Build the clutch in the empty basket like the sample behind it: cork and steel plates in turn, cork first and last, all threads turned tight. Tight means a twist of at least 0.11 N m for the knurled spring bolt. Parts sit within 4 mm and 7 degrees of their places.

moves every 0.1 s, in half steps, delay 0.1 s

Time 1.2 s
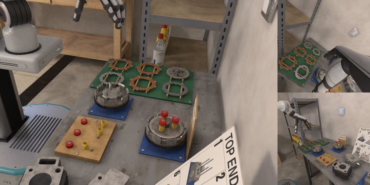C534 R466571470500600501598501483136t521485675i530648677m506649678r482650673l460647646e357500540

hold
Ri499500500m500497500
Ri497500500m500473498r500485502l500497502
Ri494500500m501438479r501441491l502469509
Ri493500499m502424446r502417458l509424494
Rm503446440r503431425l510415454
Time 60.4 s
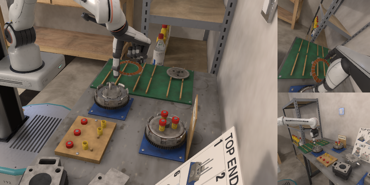C534 R495614464500600501561499579081t522498677i522636679m509564589r486561579l469559572e400542501

R450472413498534501500
R453494418498530501500t499512501
R461520432498526501500
R473544455498518501500
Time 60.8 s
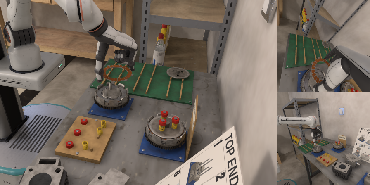C534 R484610443500600501580499560081t522498677i521636679m509564589r486561579l469559572e394541497

R485552476498510501500
R493544492
R498528501
R497514504
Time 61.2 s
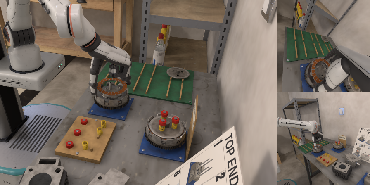C534 R481620437499600501584500554081t521498677i521636679m509564589r486561579l469559572e393542495

R497508504
R498500501499500498500
hold
hold
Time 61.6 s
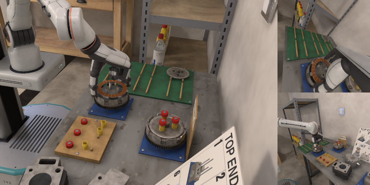C534 R481621437500600500584500554081t521498677i521636679m509564589r486561579l469559572e393541495

R499498503
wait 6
R499498503
hold
hold
hold
R496498502497500499500
R496498505495500498500
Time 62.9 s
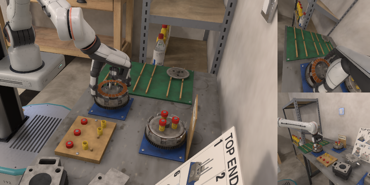C534 R481621438500600500584500554081t521498677i521636679m509564589r486561579l469559572e393541495

R496498505495500498500
R497500504495502498500
R497506504
R497510504499500498500
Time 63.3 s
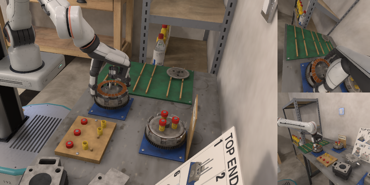C534 R481622438501600497585501553081t521498677i521636679m509564589r486561579l469559572e391540497

R498512501
R498512501
R498512501
R498510501
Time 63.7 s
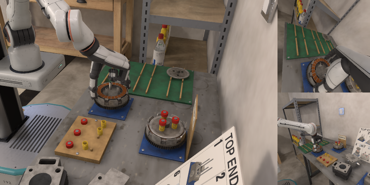C534 R481625438502600496585500553081t521498677i521636679m509564589r486561579l469559572e391540497

R498506501
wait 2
Rt501509501i500491501
Rt500503500i500497500
Rt500499500i500501500
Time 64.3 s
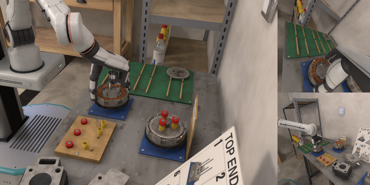C534 R481626438502600496585501553081t522497677i521636679m509564589r486561579l469559572e391540497

Rt500499500i500501500
Rt500498501i500502501
Rt500498500i500502500
Rt500495500i500504500m500499503r500499502l500499502
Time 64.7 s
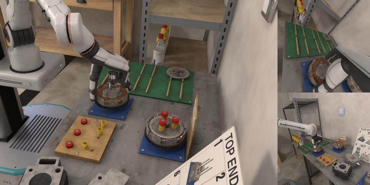C534 R481626438502600496585500553086t521495677i521639679m509564589r486561579l469559572e391540497

Rm500499508
Rt500496500i500503500m500499508r500497508l501497507
Ri500502500m500500509r500498506l501498505
Rm500500508r500496506l502497505
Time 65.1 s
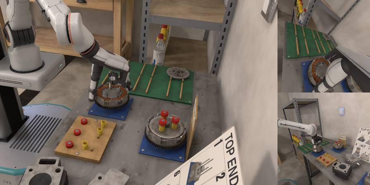C534 R481626438502600496585500553093t521489677i521643678m509563597r486558585l469557577e391540497

Rm500499507r500498505l501499506
hold
Rr500500503
Rm500500501r500501502
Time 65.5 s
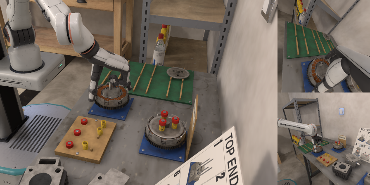C534 R481626438502600496585500553092t521489677i521643678m509562604r486556591l470555583e391540497

R498494501t500503500i500496500r500501502l500500501
R498480501t500505500i500495500
R499460503i500496500
R506432506t500503501i500497501
R512412514t500501500i500499500
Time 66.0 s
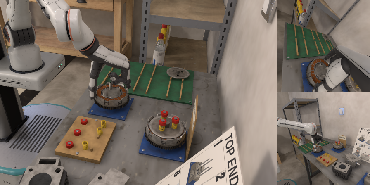C534 R481622438502600496585500553085t521494677i521638678m509562605r486557593l470555585e391539497

R531416528501502502500
R553436547501504502500i500501499
R571466564503504501500i500501500
R580490572502504499500
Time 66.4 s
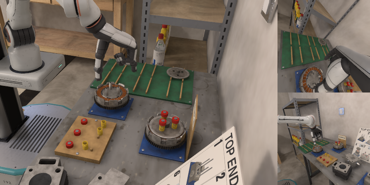C534 R487606444501600497585501552083t521495677i521637678m509562605r486557593l470555585e392538501

R583506573502506499500
R584510575502506499500
R585512577501506497500
R585512577501506497500
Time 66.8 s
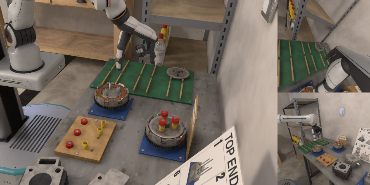C534 R505606459500600498587501549084t521495677i521638678m509562605r486557593l470555585e398539505

R584510575501506497500
R586512574501506497500
R586512574501506497500
R584512575501504497500
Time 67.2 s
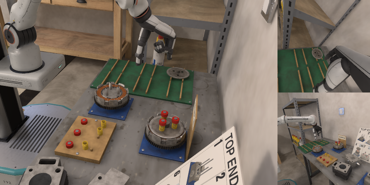C534 R523608476499600498589501545084t521495677i521638678m509562605r486557593l470555585e407543509

R583514573501504497500
R582520571501506497500
R577538567503506496500
R566556559503504496500
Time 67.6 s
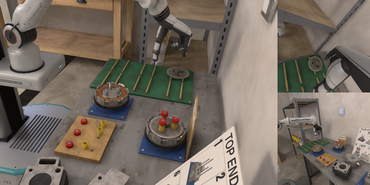C534 R541612492499600499591502541084t521495677i521638678m509562605r486557593l470555585e418550512

R546570539
R525570521500502496500
R509554509
R501532502
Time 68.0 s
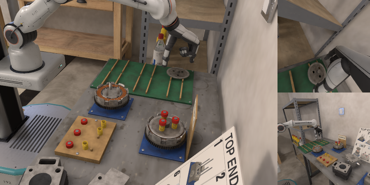C534 R552625501499600500592501540084t521495677i521638678m509562605r486557593l470555585e425556515

R499516498
R499508498
hold
hold
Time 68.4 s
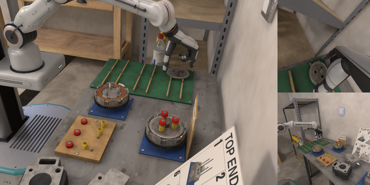C534 R552630502500600500592500539084t521495677i521638678m509562605r486557593l470555585e425556515

R497500499
hold
R497498499
hold
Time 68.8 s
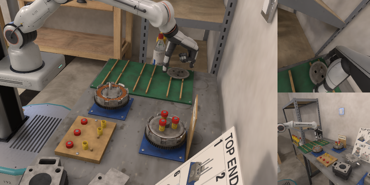C534 R552630502501600500592499539084t521495677i521638678m509562605r486557593l470555585e425556515

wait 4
R497498499
hold
hold
hold
R499510498
R499520498
R499526498501500502500
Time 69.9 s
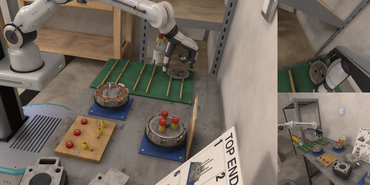C534 R552632501501600500592500539084t521495677i521638678m509562605r486557593l470555585e425556515

R499522498
R499520498
R498516501
hold
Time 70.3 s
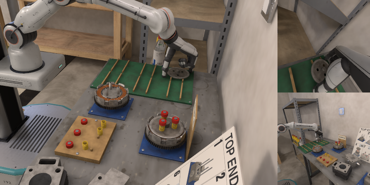C534 R552637501500600500592500539084t521495677i521638678m509562605r486557593l470555585e426558514

hold
R497504499t500503500i500498500
Rt500505500i500496500
Ri500495500
Rt500506500i500494500
Rt500507500i500494500
Rt500507500i500494500
Rt500508501i500493501
Rt500508501i500493501
Rt500508501i500493501
Ri500499500
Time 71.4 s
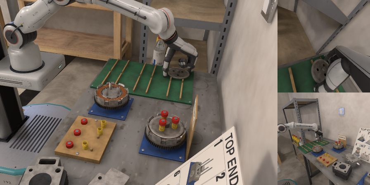C534 R552637501500600500592500539075t521501676i521631678m509562605r486557593l470555585e427558514

Rt500502500
Rt501509501i501492501m500500498r500500499l501500498
Rt501515501i501485501m500499495r500500496l501501496
Rt501520501i501481501
Rm500500495r500500496l501501496
Rt501519500i501482500m500500495r500500496l501501496
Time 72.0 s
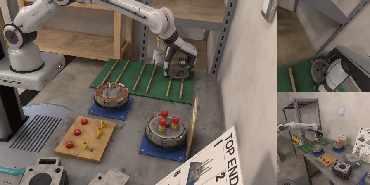C534 R552637501500600500592500539069t521504677i521628678m509561601r486557590l470556581e427558514

Rr500500496
Rm500500496r500501496l500501497
Rm500500496r500501496l500501497
hold
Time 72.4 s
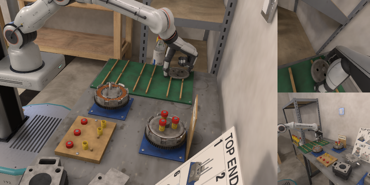C534 R552637501500600500592500539069t521504677i521627678m509561595r486557585l470557576e427558514

Rm500501496r499501497l500501497
R498504501
Rr499502498l500501498
Rm500502498
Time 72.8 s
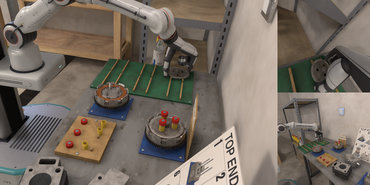C534 R553637501500600500592500539070t521504677i521627678m509562590r486559581l469559573e427558514

hold
R497500499r500502499
R497496499
R498490501
R496482500
R486472492499504498500
R471464477500508500500
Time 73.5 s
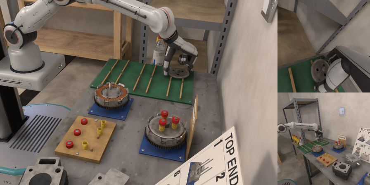C534 R552635501500600500592500539071t521504677i521627678m509564589r486561580l469559572e426558514

R449462457500512500500
R432464441500516500500
R421468434500518500500
R416472430501520502500
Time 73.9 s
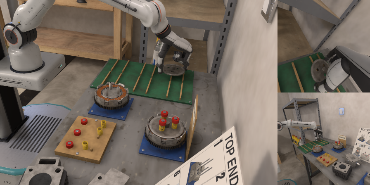C534 R543628493501600500595499531071t521504677i521627678m509564589r486561580l469559572e417549514

R413474429499520503500
R413474429499520503500
R415472428499520503500
R415474428499520503500
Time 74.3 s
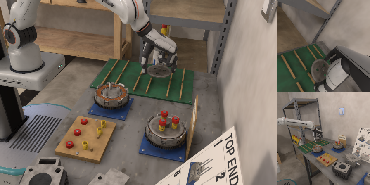C534 R525623477501600500599499516071t521504677i521627678m509564589r486561580l469559572e403539513

R415474428499520503500
R415474428499520503500
R414474426499520503500
R415474428499520503500
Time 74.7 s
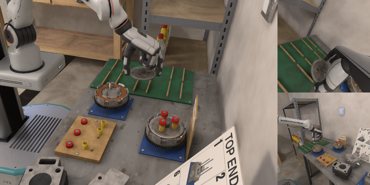C534 R510618463501600501600499503071t521504677i521627678m509564589r486561580l469559572e391533514

R415474428499520503500
R416478430499520503500
R425490438499518503500
R439504451499514503500
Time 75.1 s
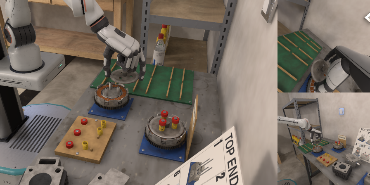C534 R490613445501600501599499486071t521504677i521627678m509564589r486561580l469559572e382530515

R463514470499508503500
R482516484499504503500
R495512496
R497506499
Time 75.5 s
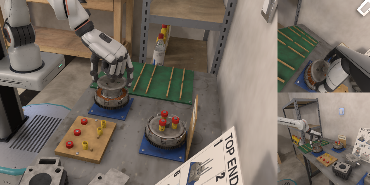C534 R481615438500600501598500479071t521504677i521627678m509564589r486561580l469559572e380530514

R498502501
hold
hold
hold
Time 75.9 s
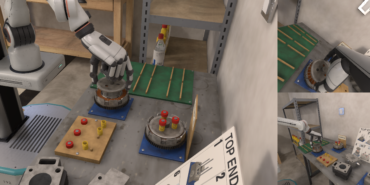C534 R481616437500600500598500479071t521504677i521627678m509564589r486561580l469559572e380530514

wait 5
R498498501t500519500
R498500501499500498500
R498500501498498496500
hold
R498502501
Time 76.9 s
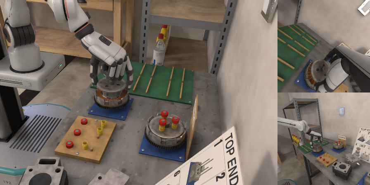C534 R481617437501600500598499480070t521504677i521627678m509564589r486561580l469559572e380530514

R498508501
R498510501
R498508501
R498508501
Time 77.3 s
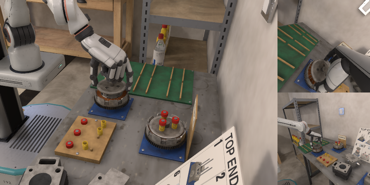C534 R481619437501600500598499480070t521504677i521627678m509564589r486561580l469559572e380530514

R498510501
R498510501
R498510501
R498510501
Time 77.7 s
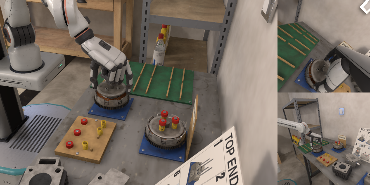C534 R481621437501600500598499480070t521504677i521627678m509564589r486561580l469559572e380530513

R498506501
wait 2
Rt500513501i501488501
Rt500504500i500496500
R498500501t500499500i500501500
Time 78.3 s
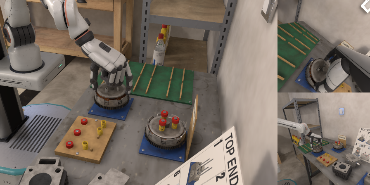C534 R481623437501600500598499480071t521504677i521628678m509564589r486561580l469559572e381530513

Rt500499500i500501500
Rt500498500i500501500
Rt500498500i500502500
Rt499495500i500505500m500499503r500499502l500499502
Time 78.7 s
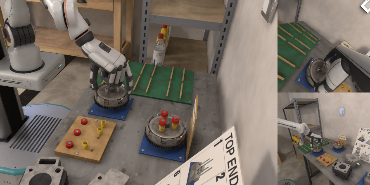C534 R481623437501600500598499480073t522502677i521629678m509564589r486561580l469559572e381530513

Rt499495500m500498509l500498505
Rt500498500m500497511r500497508l500498504
Rm500499510r500498505l501498507
Rm500500507r500499504l501500505
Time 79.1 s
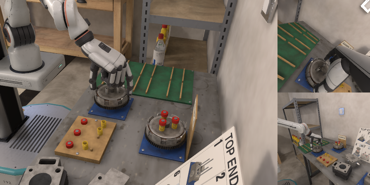C534 R481623437501600500598499480080t521497676i521634678m509562597r486559583l469557576e381530513

Rt500501500m500501505r500500503l500500504
Rl500500502
Rr500500503l501500502
Rr500500503l501500502
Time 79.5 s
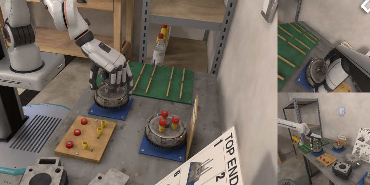C534 R481623437501600500598499480079t521498677i521634678m509562605r486558589l469556582e381530513

Rr500500503l501499502
Rr500500503
R501498502r500499502
hold
hold
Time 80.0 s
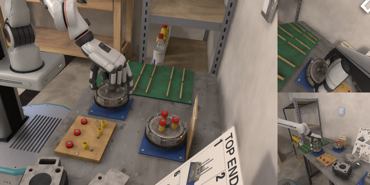C534 R481623437501600500598499480078t521498677i521634678m509562605r486557593l470555585e381530513

R498496501t500501500
R498482496t500507500i500494500
R498466488499496498500t500512500i500489500
R494458460499488498500t500512500i500488500
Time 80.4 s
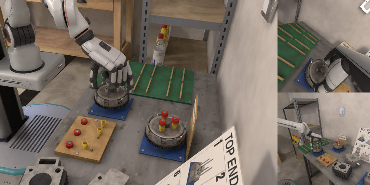C534 R481620437501600499598499480072t521503677i521630678m509562605r486557594l470555585e381530513

R489464429501478497500t500512500i500488500
R486480403501472497500t500511500i500488498
R486502394501470497500t500510496i500488491
R488530398503472496500t500509492i501488483
